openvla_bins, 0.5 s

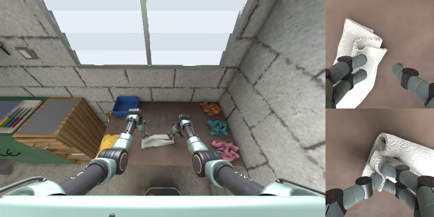R 72 221 881, -28 64 72, -82 24 -52, 0, tips 0 -5 141, 12 9 145, -12 9 145. L -150 203 859, 11 73 68, -51 -54 67, 34, tips 0 26 145, 12 -25 147, -12 -25 147. Base. Head 0 50. Camera 857, 0 -64 -77

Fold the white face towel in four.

128 128 128 128 128 128 0 128 128 128 128 128 128 128 128 128 131 138 146 123 159 164 70 128 128 128 128 128 128 128 128 128 128 128 128 128 128
